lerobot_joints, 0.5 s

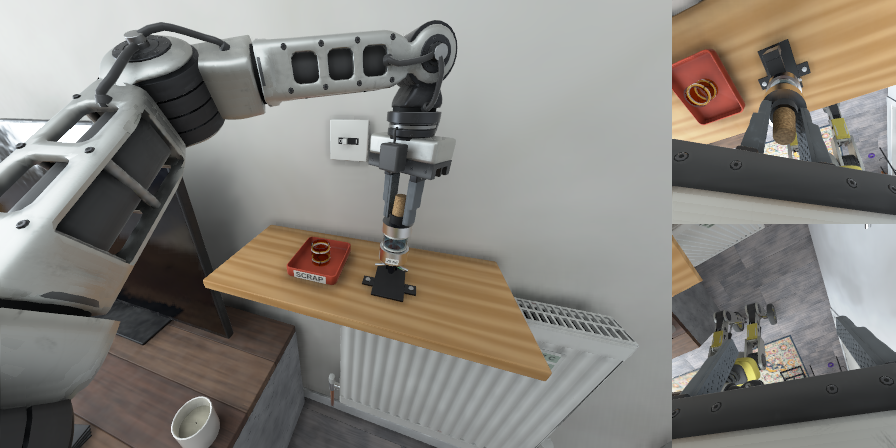R joints -4 146 18 67 142 -115 1, 341 -390 1299, 0 0 -100, 0 -100 0, 110. L joints 126 24 -106 80 -58 96 30, 467 110 1111, 0 0 -100, -39 -92 0, 29. Torso joints 369. Base. Head 28 28. Camera 121 43 1270, 78 42 -47, 47 -88 0
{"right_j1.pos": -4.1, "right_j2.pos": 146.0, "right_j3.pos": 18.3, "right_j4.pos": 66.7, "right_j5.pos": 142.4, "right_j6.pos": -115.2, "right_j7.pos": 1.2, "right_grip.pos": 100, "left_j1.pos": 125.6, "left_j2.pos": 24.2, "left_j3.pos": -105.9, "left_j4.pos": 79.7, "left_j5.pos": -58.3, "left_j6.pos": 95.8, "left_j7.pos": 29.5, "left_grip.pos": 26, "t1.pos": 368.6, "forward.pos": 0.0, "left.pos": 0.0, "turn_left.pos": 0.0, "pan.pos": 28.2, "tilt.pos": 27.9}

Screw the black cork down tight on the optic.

{"right_j1.pos": -4.0, "right_j2.pos": 146.0, "right_j3.pos": 18.3, "right_j4.pos": 66.8, "right_j5.pos": 142.4, "right_j6.pos": -115.1, "right_j7.pos": 1.2, "right_grip.pos": 100, "left_j1.pos": 120.4, "left_j2.pos": 25.3, "left_j3.pos": -97.9, "left_j4.pos": 80.2, "left_j5.pos": -63.8, "left_j6.pos": 99.9, "left_j7.pos": -28.4, "left_grip.pos": 0, "t1.pos": 368.9, "forward.pos": -0.2, "left.pos": 0.0, "turn_left.pos": 0.0, "pan.pos": 28.0, "tilt.pos": 27.9}
